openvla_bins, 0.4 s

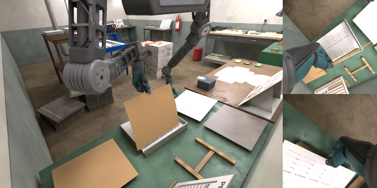R 272 18 1138, 62 76 -21, -30 48 83, 6, tips 15 32 125, 15 61 126, 7 44 74, -10 40 66. L 35 -10 734, 49 81 -31, 35 -52 -78, 0, tips 15 -40 126, 17 -53 126, 6 -44 67, -10 -42 59. Base. Camera 1465, -4 -86 -51

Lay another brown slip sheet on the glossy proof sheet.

134 131 123 128 126 127 15 128 128 128 128 128 128 128 128 128 128 128 128 144 130 145 130 128 128 0 128 128 128 128 128 128 128 128 128 128 128 128 128 128 128
